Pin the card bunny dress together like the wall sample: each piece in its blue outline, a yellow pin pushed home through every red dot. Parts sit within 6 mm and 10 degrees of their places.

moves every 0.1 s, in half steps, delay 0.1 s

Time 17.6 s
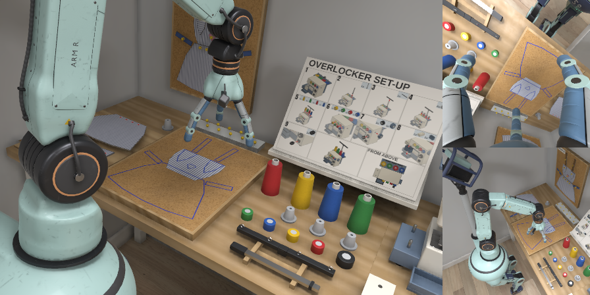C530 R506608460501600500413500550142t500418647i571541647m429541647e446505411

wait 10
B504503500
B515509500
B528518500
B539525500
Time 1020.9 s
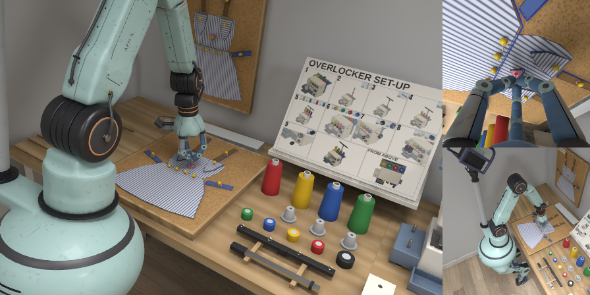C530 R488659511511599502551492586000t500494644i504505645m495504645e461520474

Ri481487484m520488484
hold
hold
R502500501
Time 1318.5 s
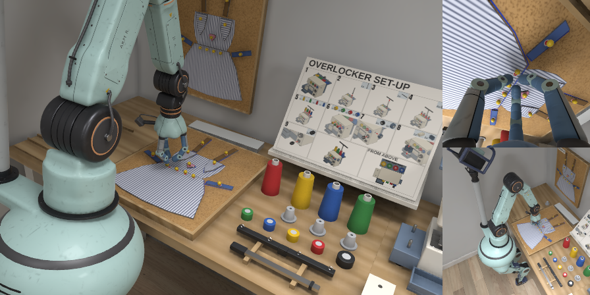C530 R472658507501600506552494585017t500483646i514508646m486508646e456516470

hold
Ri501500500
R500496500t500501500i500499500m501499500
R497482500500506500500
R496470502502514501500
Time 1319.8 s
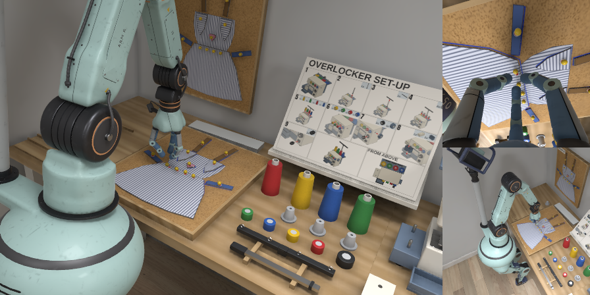C530 R470655508500600503599499516018t500483647i515508646m486508647e455515469

R496506502497566500500
R497506500496564502500
R499506502496564502500
R499506502497562500500
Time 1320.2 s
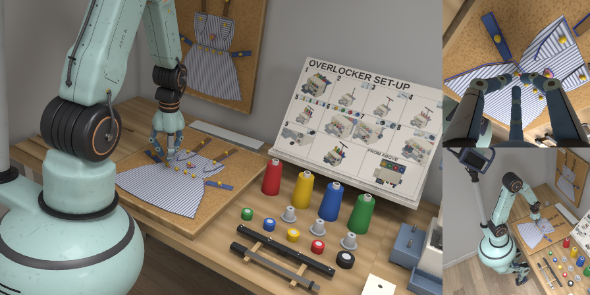C530 R470656508500600501594500467018t500483647i515508646m486508647e455516471

R496504502498552499500
R497504500500538500500
R500502500500522500500
hold
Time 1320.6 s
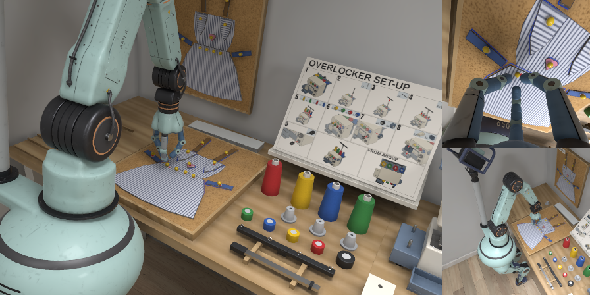C530 R469657508500600500580500441018t500483647i515508646m486508647e455517472

hold
hold
R500510500i499500500
R500522500
R500526503
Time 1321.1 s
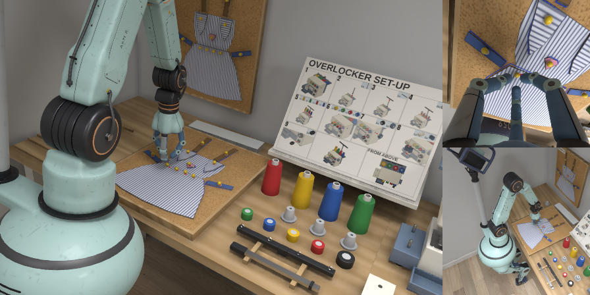C530 R469659508500600500580500440017t500483647i515508646m486508647e456518474

R500522503
R500512500
hold
hold
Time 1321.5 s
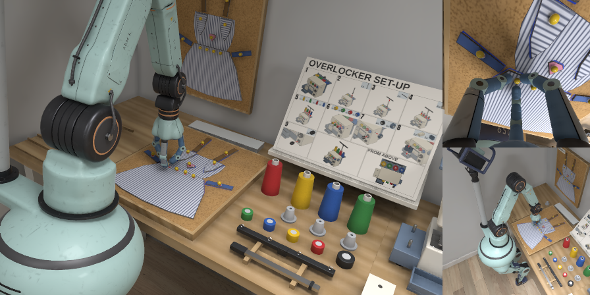C530 R469662509500600500580500441017t500483647i514508646m486508647e457520476

R500502500
hold
R500504500
hold
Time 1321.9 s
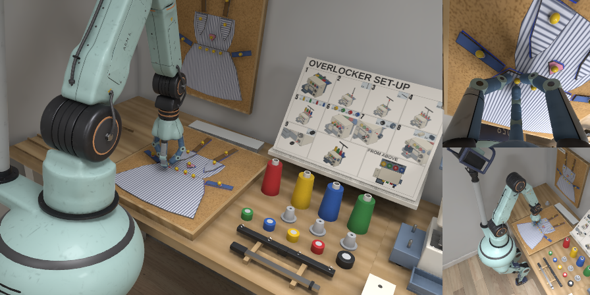C530 R469663509500600500580500441017t500483647i514508646m486508647e457520476

R500504500
hold
R502504501
hold
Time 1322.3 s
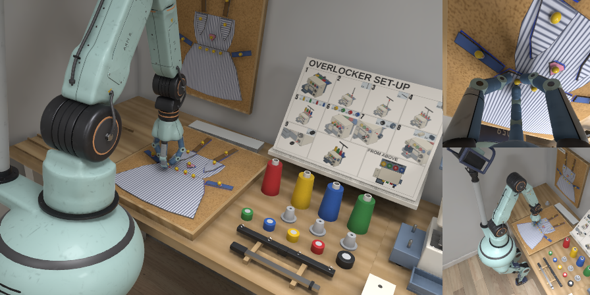C530 R469663509500600500580500441017t500483647i514508646m486508647e457521477

R500504500
hold
R500500500
hold
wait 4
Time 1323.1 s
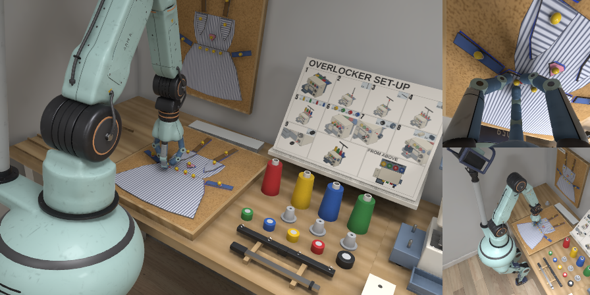C530 R470664509500600500580500441017t500483647i514508646m486508647e458521477

R500500497
Rt500505500i496498500m504497500
R500500497
Rt500505500i496498500m505497500
Rt500505500i496498500m505498500
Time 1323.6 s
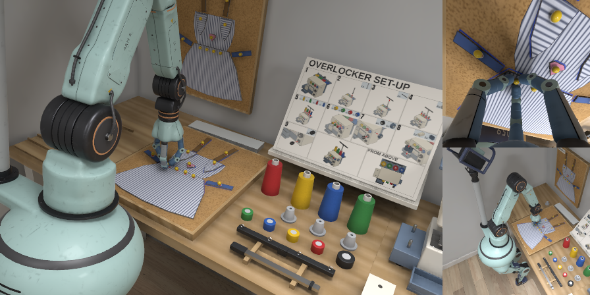C530 R470664508500600500580500441009t500488647i511506647m489506647e457520477

Rt500505500i496497500m505498500
Rt500503499i497498498m504498498
Rt500505496i492496495m508496495
Rt500507495i490495493m510494493
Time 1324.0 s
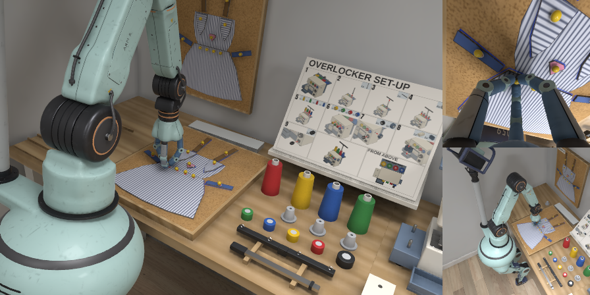C530 R469664508500600500580500441006t500489647i510506647m490505647e457520477

Ri491495494m509495494
Rt500506497i492495495
hold
Ri492496496
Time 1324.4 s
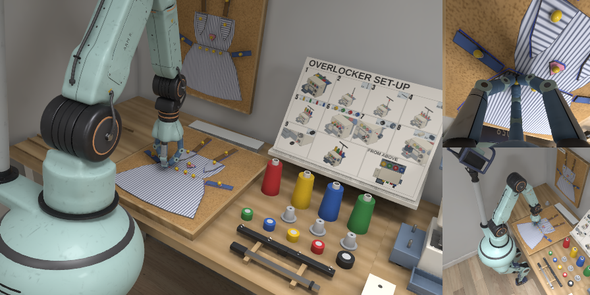C530 R470664508500600500580500441005t500490646i510505646m491505646e457521477

hold
hold
R500498500
R500492500
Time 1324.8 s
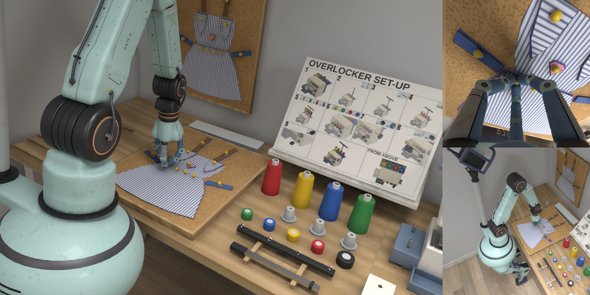C530 R470664508500600500580500441005t500490646i510505646m491505646e457520477

R502478501500498500500
R505466504500492500500
R513470510500480500500
R522484514500470500500
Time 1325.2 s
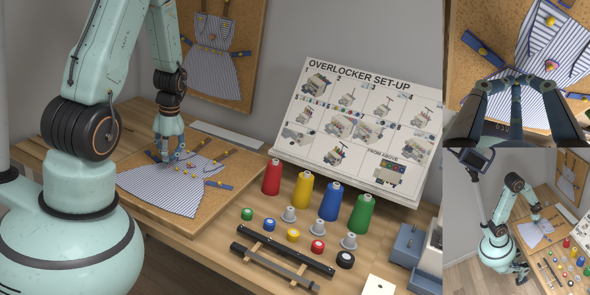C530 R471658509500600500585500447005t500490646i510505646m491505646e456517473

R525492517500466500500
R524494518500464500500
R524494518500464500500
R525492517500464500500
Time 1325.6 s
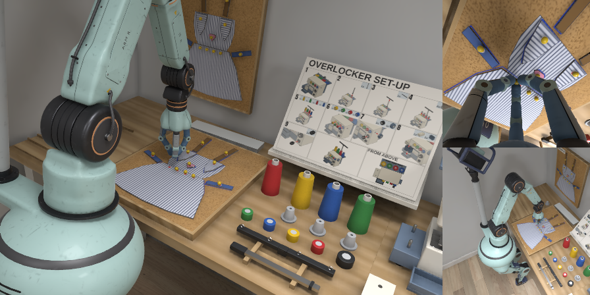C530 R476656513500600500596500471005t500490646i510505646m491505646e458518473

R525492517500464500500
R524494518500464500500
R524494518500464500500
R525492517500462500500
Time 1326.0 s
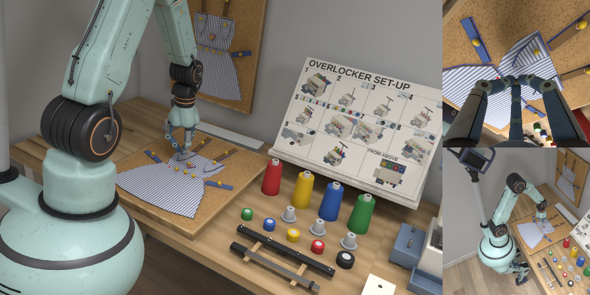C530 R482655517500600500600500498005t500490646i510505646m491505646e459519474

R527492518502464501500
R524494518502464501500
R524494518500464500500
R525492517500464500500
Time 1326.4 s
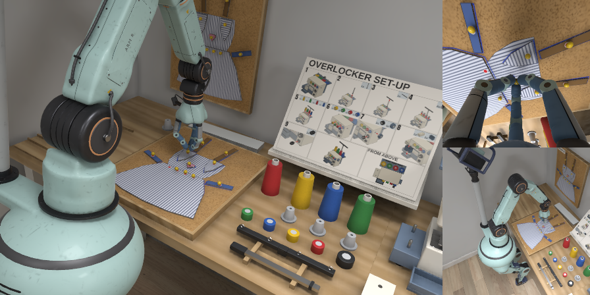C530 R487653521500600500597500526005t500490646i510505646m491505646e461521475

R525492517500464500500
R524492518501464498500
R524492518501464498500
R525494517500462500500
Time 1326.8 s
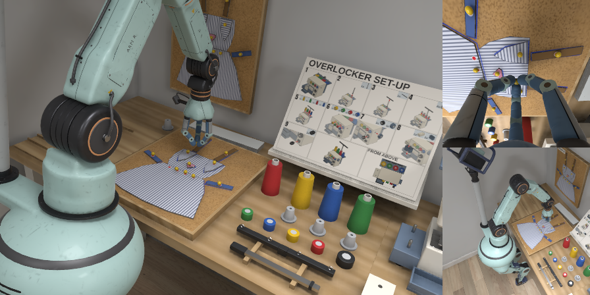C530 R492651525500600500586500552005t500490646i510505646m491505646e463522476

R525494517500464500500
R524492518500464500500
R522492517500464500500
R523494516501464498500
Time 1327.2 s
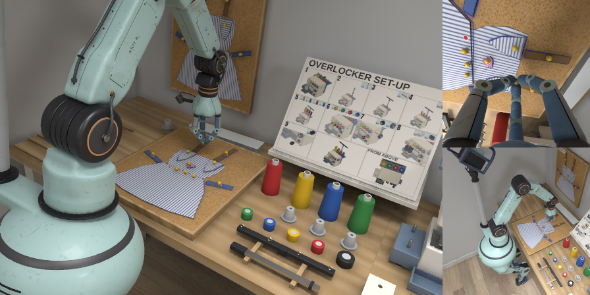C530 R498650528500600500568500573005t500490646i510505646m491505646e465524478

R522496514501464498500
R517496513501464498500
R513496513501464496500
R511496511502464494500
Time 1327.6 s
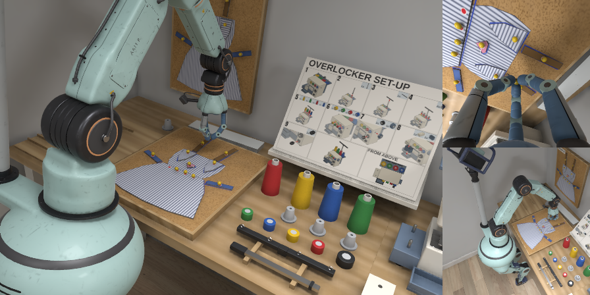C530 R502649531502600501545499589005t500490646i510505646m491505646e467525479

R508498509503466492500
R508500506503464492500
R505500506503464492500
R507498508502464491500
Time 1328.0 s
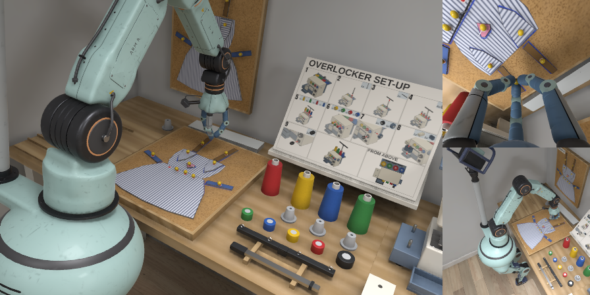C530 R503648533506600504519495598005t500490646i510505646m491505646e466525478

R505498506502466491500
R505500506502466491500
R505500506500464490500
R507500508500464490500i491496495m508495495
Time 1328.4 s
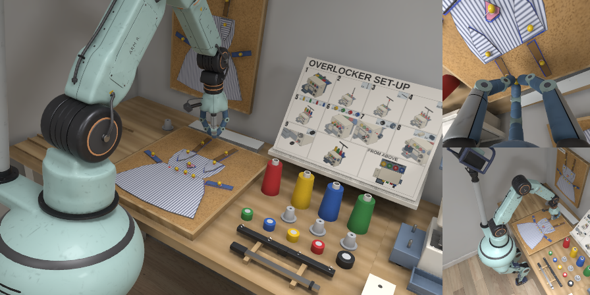C530 R505648535512599507493494600005t500490646i510505646m491505646e465524478

R507500508499466492500
R505500506497466490500
R508500506499464489500
R508500506499466489500
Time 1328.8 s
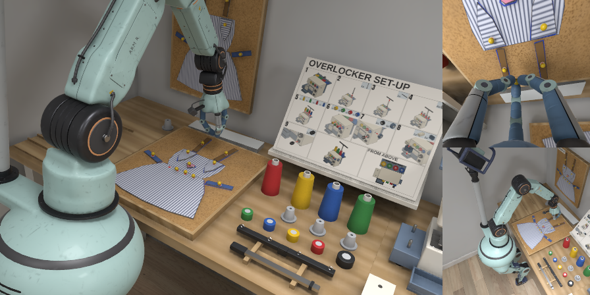C530 R507648536517598510466496594005t500490646i510506646m491505646e465524478

R506500505497466490500
R505500506497466490500
R505500506497466488500
R507500508497466488500
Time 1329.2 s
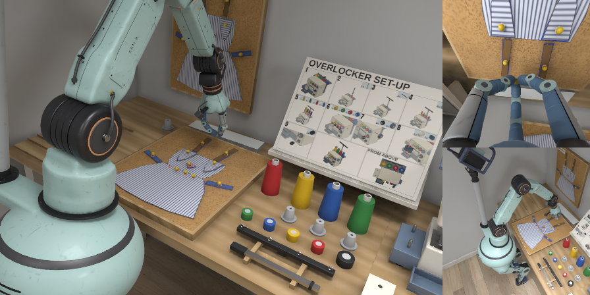C530 R508648538522597513443502582005t500490646i510506646m491505646e464524478

R507498508496466489500
R507498508494466488500
R505500506495466486500
R505500506495466486500
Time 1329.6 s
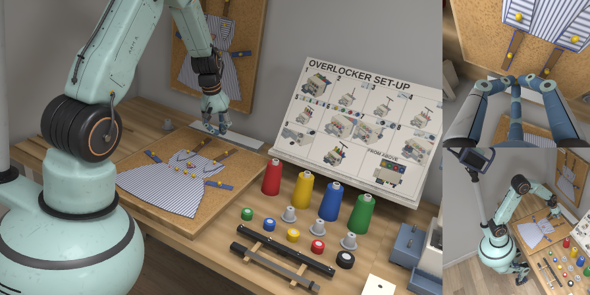C530 R509648540527595516424511564005t500490646i510506646m491505646e464524479

R507500508494468488500
R507500508494468488500
R507500508493468487500
R508500506493466487500
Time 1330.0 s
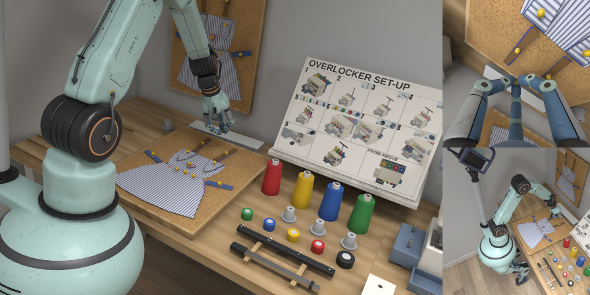C530 R511648541532593519412522543005t500490646i510506646m491505646e463524479

R508500506493466487500
R507498508492468484500
R505498506492468484500
R505500506491468485500
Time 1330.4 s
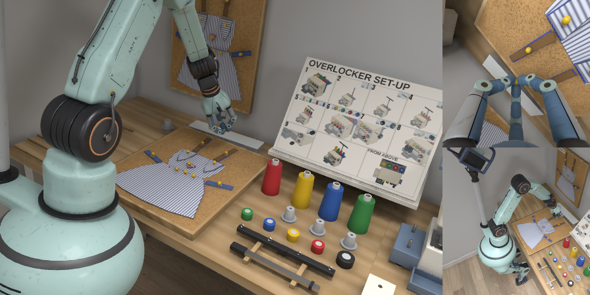C530 R513647543537590522408534518005t500490646i510506646m491505646e463524480

R507500508491468485500
R508502509491470483500
R510504510492472481500
R511506511494472478500
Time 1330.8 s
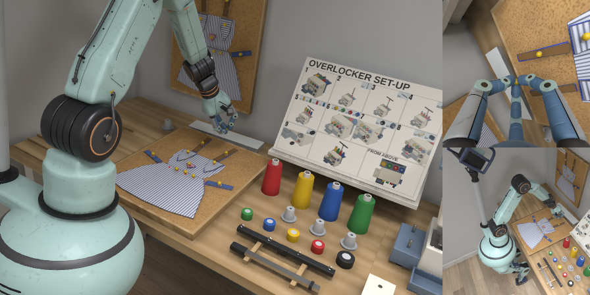C530 R514648545543587525411545494005t500490646i510506646m491505646e463525481

R515508514495474474500
R517512518496476472500
R517516521500480470500
R520518523506484466500
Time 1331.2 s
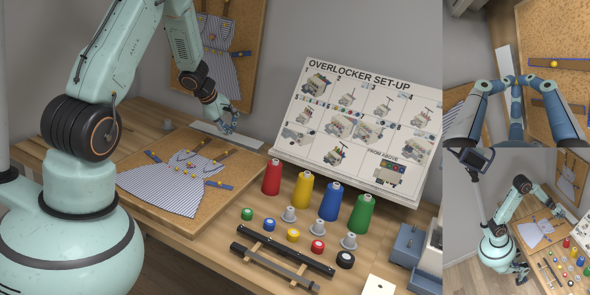C530 R518650548555578531424562479005t500490646i510506646m491505646e464529485

R520520526507486465500
R522522527510490465500
R522524527510492465500
R522526527510492465500
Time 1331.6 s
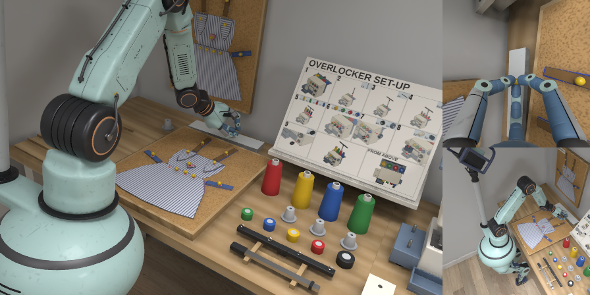C530 R523655554570559541445580477005t500490646i510506646m491505646e466539495

R523526526510494465500
R520524523510494467500
R512514514506496479500
Rm509496496
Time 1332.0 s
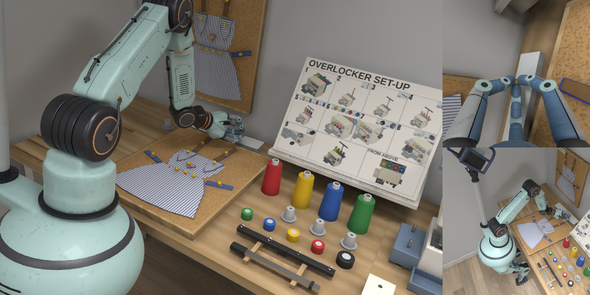C530 R528659559579540547464591481005t500490646i510506646m491505646e468551503

R500500500501500498500
hold
R502502501501500498500
R505510504502500494500
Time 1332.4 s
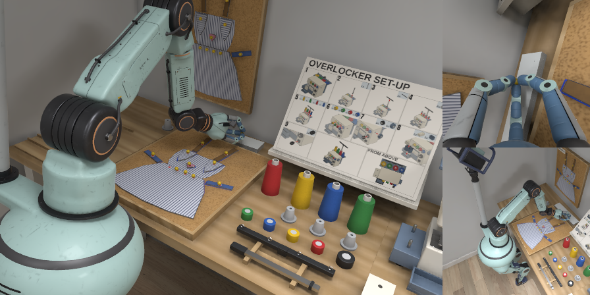C530 R528659559579539547465592482005t500490646i510506646m491505647e468552503

R507518508503498490500
R505514506502498491500
hold
hold
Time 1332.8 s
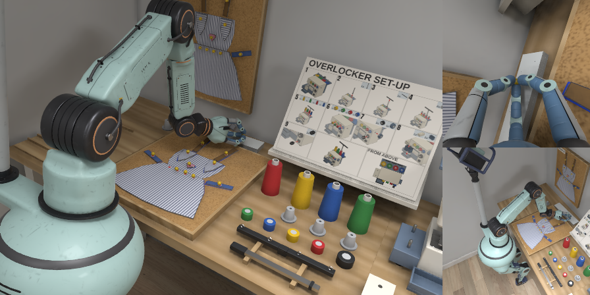C530 R529661561581534548471594483005t500490646i510506646m491505647e469557506

R498502499
R498504499
hold
hold
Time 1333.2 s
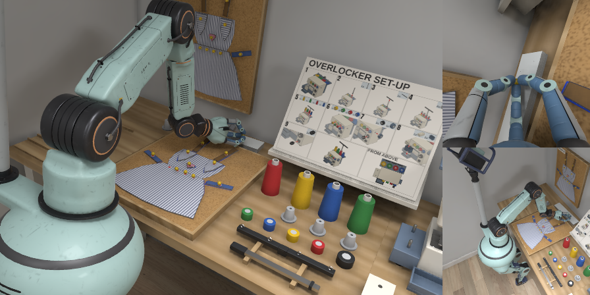C530 R529662560581534548471594483005t500490646i510506646m491505647e469557506

hold
hold
R500502500
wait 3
R500502500
hold
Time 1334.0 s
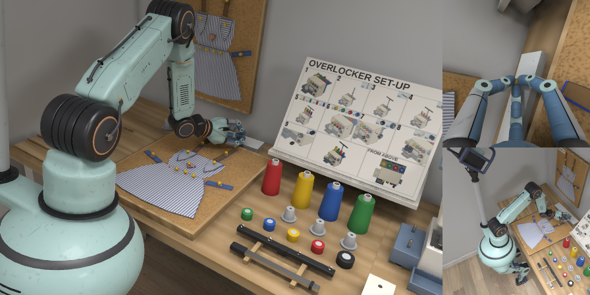C530 R529662560581534548471594483005t500490646i510506646m491505647e469558506

hold
R500502500
hold
hold
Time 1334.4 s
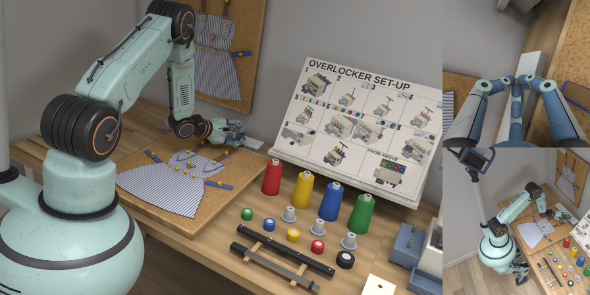C530 R529663560581534548471594483005t500490646i510506646m491505647e469558506

hold
R500502500
hold
R500502500
R500500500
Ri492496496m509496494
hold
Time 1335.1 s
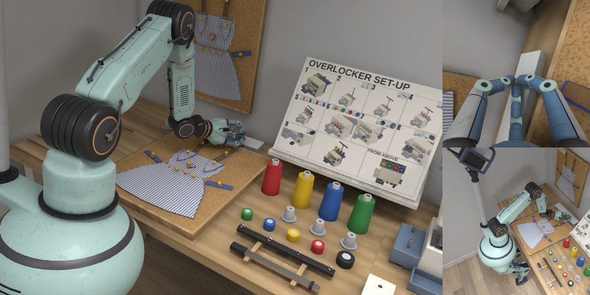C530 R529663560581534548471594483005t500489646i510506646m491505647e469558506

hold
hold
hold
hold
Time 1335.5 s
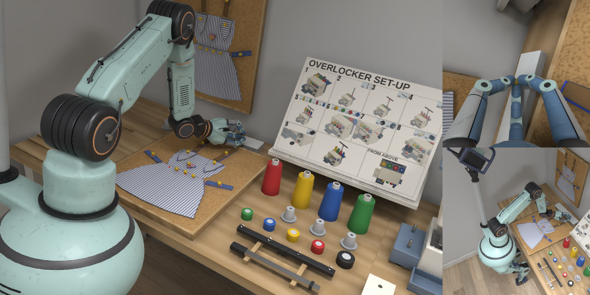C530 R529663560581534548471594483005t500489646i510506646m491505646e469558506

R500500503
hold
hold
hold
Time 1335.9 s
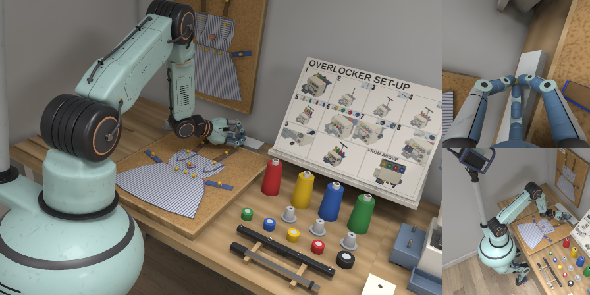C530 R529663561581534548471594483005t500490646i510506646m491505646e469558506

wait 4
R500502500m508495496
hold
hold
R500502500
hold
